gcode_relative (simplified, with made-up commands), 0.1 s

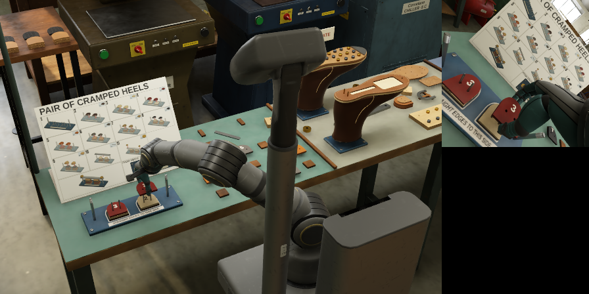R 522 259 78, 0 0 -100, 100 1 0, 49, tips 13 8 105, 17 69 105, 3 70 105. Base. Camera -726 586 1133, 74 -34 -59, -43 -90 -2

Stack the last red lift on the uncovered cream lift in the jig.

G91 G1 X-0.6 Y0.0 Z-0.6 A0.0 B0.0 C0.0 S34.3
